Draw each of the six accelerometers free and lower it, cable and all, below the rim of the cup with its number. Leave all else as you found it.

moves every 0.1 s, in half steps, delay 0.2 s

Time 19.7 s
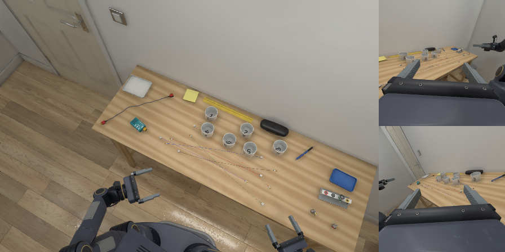C565 R582824290465507593591526532110e547765237 L452817331595507531532495405110e396762254

hold
R498496501 L500496500
R498488501e500488500 L500488500e500488500
R499476498e502476499 L497478499e499476503
R499466498e502466499 L497468499e499464503
R499458498e498460501 L499458498e501460497
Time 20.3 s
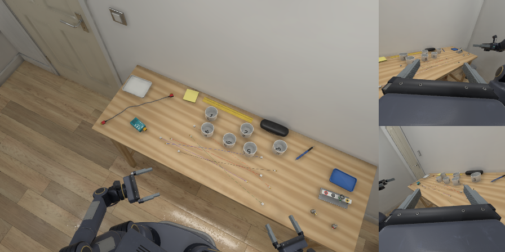C565 R582822290465507593591526532110e547764237 L452815331595507531532495405110e396761253

R498448501e494454501 L500448500e502458492
R498444501e492454503 L498446501e502460492
R500452500e496456500 L497452499e501460494
R500458500e500458500 L497458499e500458500
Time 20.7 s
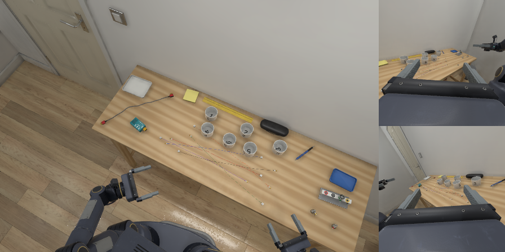C565 R582812290465507593591526532110e547755237 L452805331595507531532495405110e396753253

R499458498e500458500 L500458500e499458503
R497456499e500458500 L498456501e500458500
R498458501e500458500 L497458499e501458502
R498458501e500458500 L497458499e500458500
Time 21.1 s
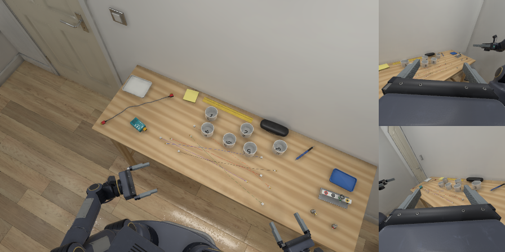C565 R582802290465507593591526532110e546744237 L452794331595507531532495405110e396742252

R500460500e502460499 L500460500e498458504
R499458498e502458499 L500460500e499458503
R499458498e500458500 L499460498e499458503
R497454499e498456501 L497456499e502458499
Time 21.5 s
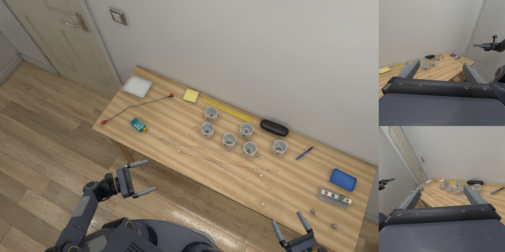C565 R582794290465507593591526532110e546737237 L452787331595507531532495405110e396735252

R498456501e500458500 L498456501e500458500
R498460501e500460500 L498458501e498458501
R500458500e500458500 L500458500e500458500
R497458499e500460500 L499460498e500460500
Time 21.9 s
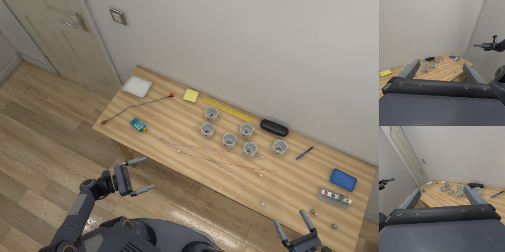C565 R582784290465507593591526532110e546726237 L452776332595507531532495405110e396724252

R497460499e502460499 L497460499e499458503
R497466499e506460499 L497466499e497454511
R500478500e509470499 L498480501e497462514
Re504486500 L500490500e498482508
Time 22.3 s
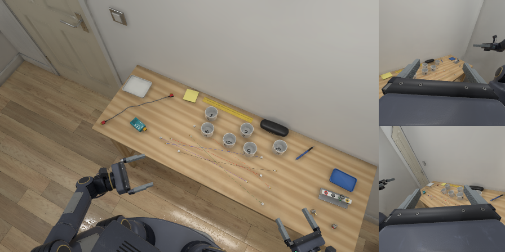C565 R582776290465507593591526532110e546719237 L452769331595507531532495405110e396717252

hold
hold
R497496499
hold
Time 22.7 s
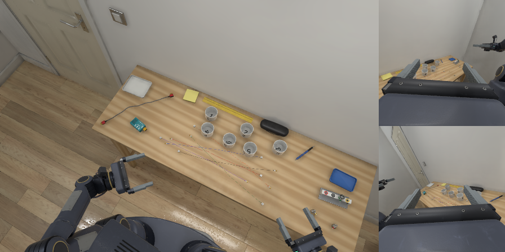C565 R582775290465507593591526532110e548715237 L452767331595507531532495405110e396712254

L498500501500500500460
L501514509499502503460
L504534521500504507460
L508554535498506513500
L510570546497506518500
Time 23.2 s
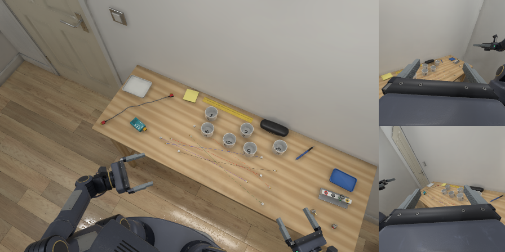C565 R582775290465507593591526532110e547715237 L452769333595509530531495405110e394711260

L511582552498506520460
L512584554498508520460
L512584554497508521460
L511584552497508521500
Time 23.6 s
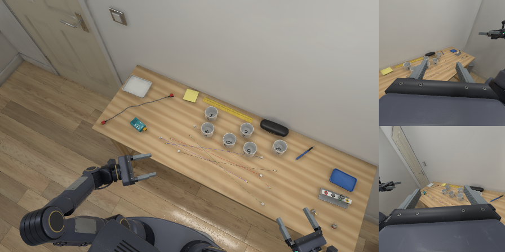C565 R582774290465507593591526532110e547715237 L455783341595519526527497404066e389711278

L512584549499508522500
L512586554499508522500
L511584552497508521500
L511586552497508521500
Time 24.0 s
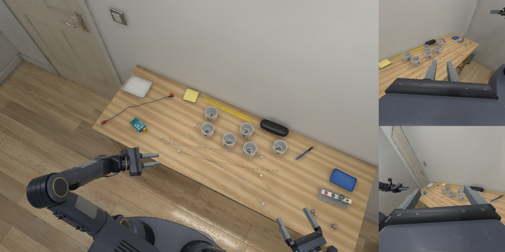C565 R582775290465507593591526532110e547715237 L458804354592536518520500402026e386718308

L509586553498508523500
L511584552499508522500
L511582552499506522500
L509586553499506522500
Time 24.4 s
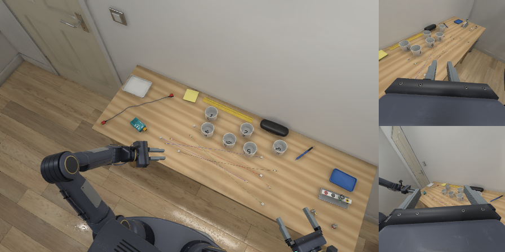C565 R582775290465507593591526532110e547715237 L461820365587548512514500401026e388725322

L509584553499508522500
L511584552497508521500
L512584549498508520500
L513584544499506517500
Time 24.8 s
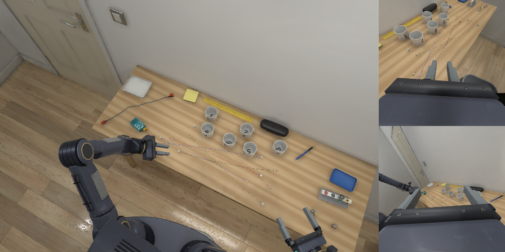C565 R582775290465507593591526532110e547715237 L463839376579561507508501400026e395736338

L514578531498504513500
L519572519500502507500
L517562508
L514546500501500502500
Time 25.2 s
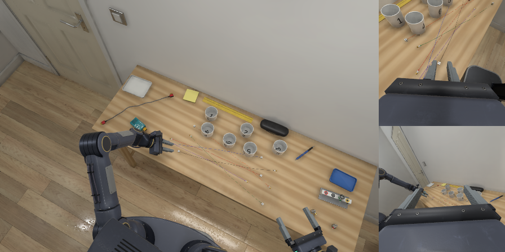C565 R582775290465507593591526532110e547715237 L467857386571571501502499400026e406749349

L509524499
L503506498
hold
hold
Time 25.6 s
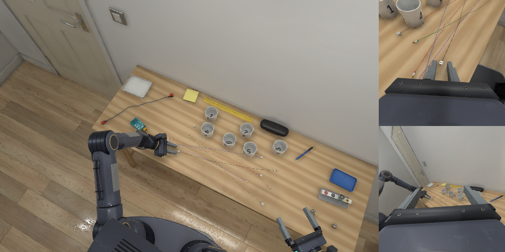C565 R582774290465507593591526532110e547715237 L470868387569572501502499400026e409757354

hold
hold
hold
L496498498
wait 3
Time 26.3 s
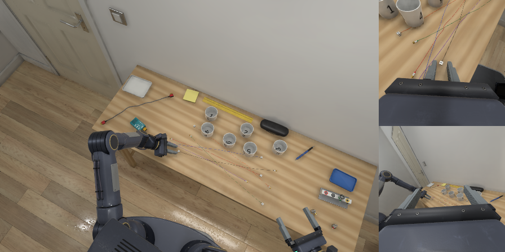C565 R582775290465507593591526532110e547715237 L470868387569572501502500400026e408757354

L506508499500504504500
L513518499502510511500
L518520498500512512500
L514518500500512512500
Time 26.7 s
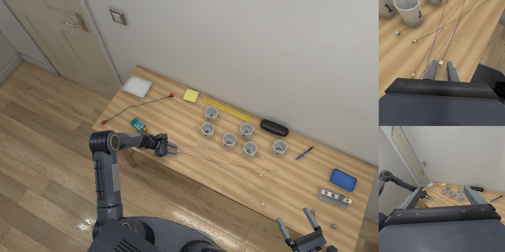C565 R582774290465507593591526532110e547715237 L471870387567574499498500400026e412758354

L511514498501510509500
L506510499501506506500
L502504499
L500500500
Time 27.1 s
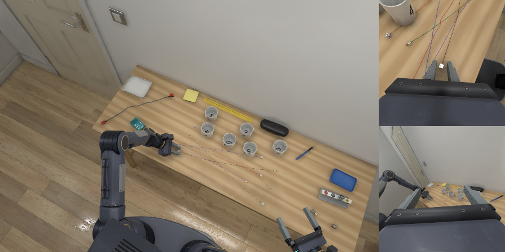C565 R582775290465507593591526532110e547715237 L474873387562578495492500400026e418759355

hold
L499500498500500500482
hold
hold
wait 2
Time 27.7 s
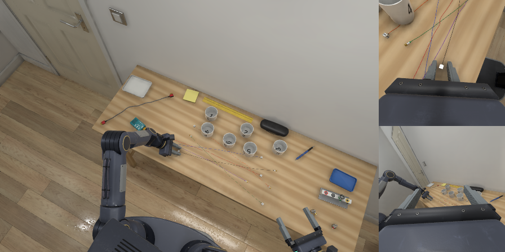C565 R582775290465507593591526532110e547715237 L474873387561579495491500400026e420759355

hold
hold
L497498499500500500497
hold
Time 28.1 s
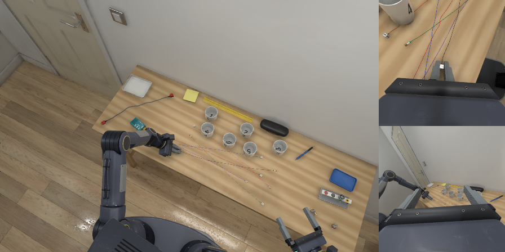C565 R582775290465507593591526532110e547715237 L474873387561579495491500400009e420759355

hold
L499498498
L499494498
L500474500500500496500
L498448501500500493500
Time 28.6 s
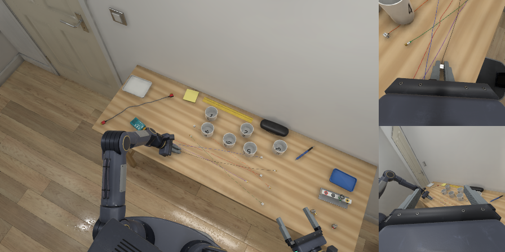C565 R582775290465507593591526532110e547715237 L474873387561579494491500400009e420759355

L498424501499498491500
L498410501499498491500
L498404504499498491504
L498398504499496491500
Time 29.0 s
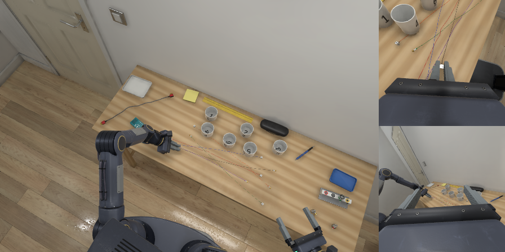C565 R582774290465507593591526532110e547715237 L474861388565576495492500400010e417753352

L498398504499496491500
L498398504499496491500
L497398502499494491500
L497398502499494491500
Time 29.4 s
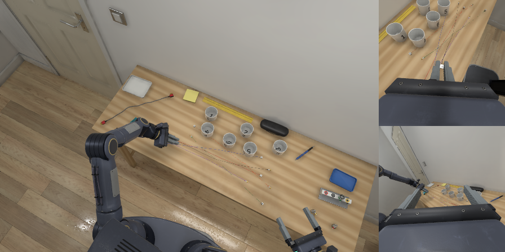C565 R582775290465507593591526532110e547715237 L474839389570572497495500400009e413740344

L493398504501492490500
L493400504501492490500
L492400503501492490500
L492402503499492491500
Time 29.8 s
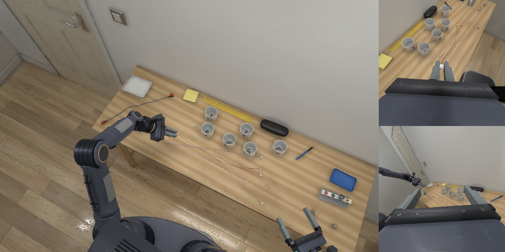C565 R582775290465507593591526532110e547715237 L473818390574567501501500400009e409729334

L492404503499492491500
L492402503501492490500
L489406502502490492500
L489410502502490492500
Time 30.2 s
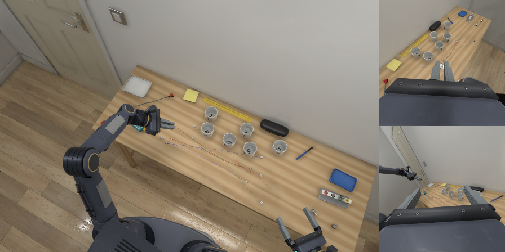C565 R582775290465507593591526532110e547715237 L472797391578562505507500400009e405722324

L489414502501490490500
L488416500501490490500
L487420501502490492500
L487426501502490492500
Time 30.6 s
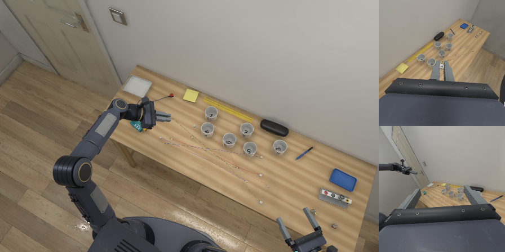C565 R582775290465507593591526532110e547715237 L469776391582556513516500401009e401716313

L490432499501490490500
L500438496502490492500
L527444490502488492500
L554454485502488492500
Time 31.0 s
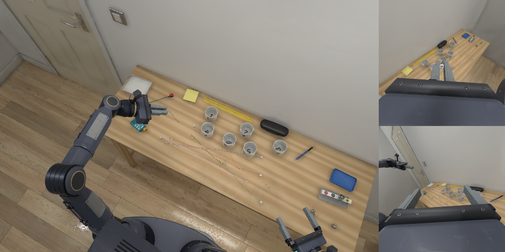C565 R582775290465507593591526532110e547715237 L468763392584551519522500402009e399714308

L568472481504490491500
L573484481504490491500
L574490483504490491500
L576492481503490493500
